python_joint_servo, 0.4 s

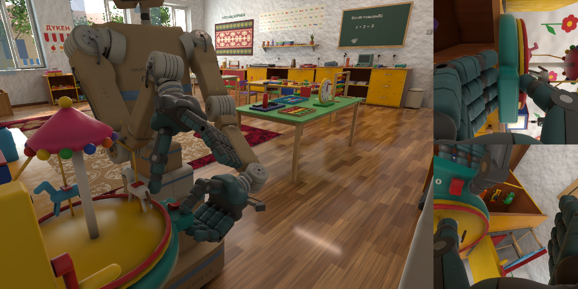R joints 30 1 120 -18 -108 -30, 599 -252 870, 60 -23 -76, 74 53 42, 156, tips 0 -96 180, 43 93 184, 14 93 184, -14 93 184, -43 93 184. L joints 50 -11 22 97 -66 63, 579 -244 734, 6 -100 -1, 0 -1 100, 30, tips 0 33 180, 43 -23 184, 14 -23 184, -14 -23 184, -43 -23 184. Torso joints 392. Camera 1003 -554 1107, -68 65 -34, 69 72 -2
right.servo_j([0.517, 0.013, 2.098, -0.308, -1.881, -0.527])
right.gripper.move(0.156)
right.move_thumb(0.000, -0.096, 0.180)
right.move_index(0.043, 0.093, 0.184)
right.move_middle(0.014, 0.093, 0.184)
right.move_ring(-0.014, 0.093, 0.184)
right.move_little(-0.043, 0.093, 0.184)
left.servo_j([0.868, -0.194, 0.385, 1.700, -1.161, 1.097])
left.gripper.move(0.030)
left.move_thumb(0.000, 0.033, 0.180)
left.move_index(0.043, -0.023, 0.184)
left.move_middle(0.014, -0.023, 0.184)
left.move_ring(-0.014, -0.023, 0.184)
left.move_little(-0.043, -0.023, 0.184)
torso.move(0.392)

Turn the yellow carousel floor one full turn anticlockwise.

right.servo_j([0.654, 0.099, 1.811, -0.247, -1.744, -0.512])
right.move_thumb(0.000, -0.097, 0.180)
left.servo_j([0.864, -0.195, 0.388, 1.703, -1.159, 1.102])
left.gripper.move(0.016)
left.move_thumb(0.000, 0.020, 0.177)
left.move_index(0.043, -0.015, 0.181)
left.move_middle(0.014, -0.015, 0.181)
left.move_ring(-0.014, -0.015, 0.181)
left.move_little(-0.043, -0.015, 0.181)
